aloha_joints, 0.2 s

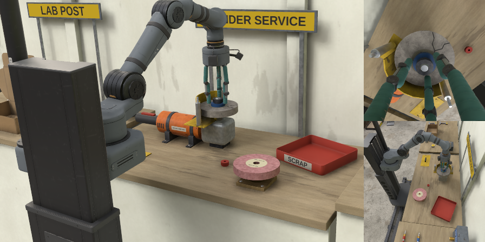R joints -13 23 40 71 -23 81 157, 650 -39 191, 0 0 -100, -18 -98 0, 56. Torso joints 747. Camera -927 -972 753, 77 54 -33, 55 -83 -6
[-0.229, 0.399, 0.705, 1.245, -0.399, 1.405, 2.746, 0.44, 0.747]

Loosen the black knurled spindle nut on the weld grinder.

[-0.229, 0.398, 0.705, 1.244, -0.399, 1.406, 2.746, 0.22, 0.747]
